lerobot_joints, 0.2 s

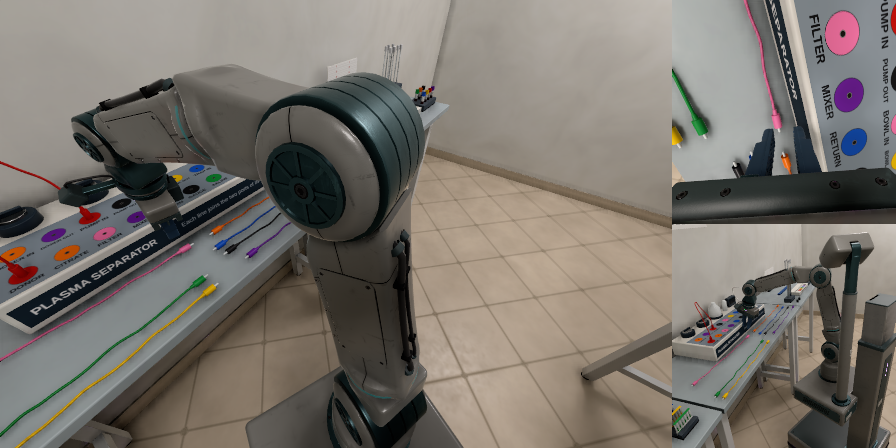R joints -5 7 26 99 -8 59 -70, 494 224 84, 25 8 -96, 94 23 27, 21. Torso joints 286. Base. Camera -4 110 452, 64 -35 -69, -49 -87 0
{"j1.pos": -5.1, "j2.pos": 7.4, "j3.pos": 26.1, "j4.pos": 99.2, "j5.pos": -7.6, "j6.pos": 59.1, "j7.pos": -70.5, "grip.pos": 19, "t1.pos": 285.7, "forward.pos": 0.0, "left.pos": 0.0, "turn_left.pos": 0.0}

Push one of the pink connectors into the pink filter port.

{"j1.pos": -5.1, "j2.pos": 9.9, "j3.pos": 26.4, "j4.pos": 100.9, "j5.pos": -10.7, "j6.pos": 57.5, "j7.pos": -77.5, "grip.pos": 19, "t1.pos": 285.8, "forward.pos": 0.0, "left.pos": 0.0, "turn_left.pos": 0.0}
